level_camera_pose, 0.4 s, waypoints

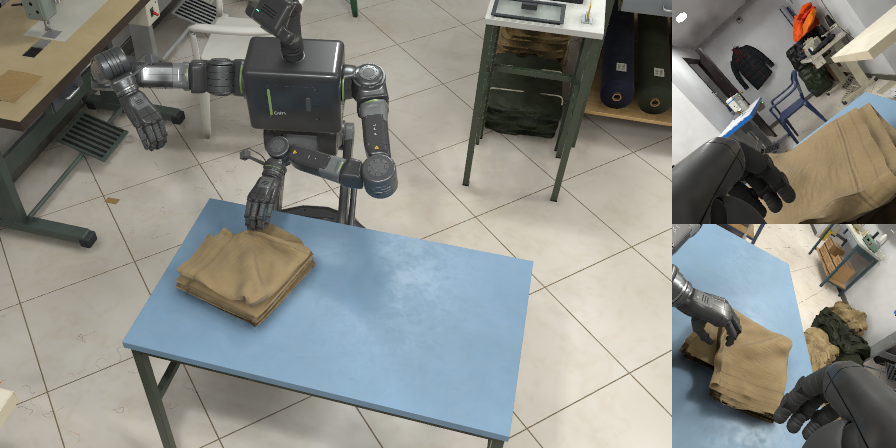R -495 1222 1590, 0 100 0, 71 0 -71, 34, tips 15 22 124, 21 72 125, 4 71 125, -13 72 122, -27 74 109. L -241 1460 1506, -15 88 -45, 28 47 84, 27, tips 15 -26 124, 21 -68 125, 4 -68 125, -12 -69 121, -28 -70 109. Base. Camera 1565, -1 70 72, 100 1 0
R376806647500600500571500429034t500500500i500500500m500500500r500500500l500500500 L440865627485588455528547584027t500500500i500500500m500500500r500500500l500500500 B500500500

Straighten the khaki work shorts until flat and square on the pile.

Rt500499500i500499500 L442855627485588456528547584030t500501500i500499500m500499500r500499500l500499500 B501500500
